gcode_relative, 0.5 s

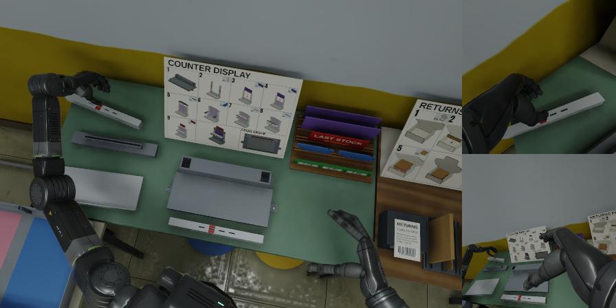R 445 -130 410, -7 86 -51, 96 19 19, 96, tips 15 -12 123, 21 106 124, 4 106 125, -13 107 122, -28 104 102. L 522 687 79, 6 -22 -97, -96 -27 0, 37, tips 15 -21 124, 21 -73 126, 4 -73 126, -12 -74 122, -27 -75 109. Base. Camera 238 -26 1163, 31 20 -93, 57 -82 2

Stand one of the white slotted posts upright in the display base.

T1 G91 G1 X0.1 Y0.1 Z0.0
T2 G91 G1 X-6.2 Y-0.1 Z-4.5 A0.1 B0.0 C-1.1 S37.1
